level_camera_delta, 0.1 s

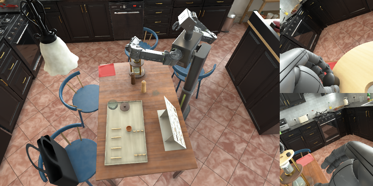R 378 1068 1619, -53 50 -68, -79 0 62, 27, tips 13 20 105, 18 59 106, 3 59 106, -11 60 102, -23 61 92. L -110 1170 1382, 0 100 -1, 78 -1 -63, 17, tips 17 -25 104, 20 -56 105, 4 -53 104, -8 -36 47, -18 -35 43. Base. Camera 1516, 0 81 58, 100 0 0

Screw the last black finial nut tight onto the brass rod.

R500500500t500500500r500499500l500500500 L500500500501507500485t490480492i498511497m501506497r500500500l500500500 B500500500
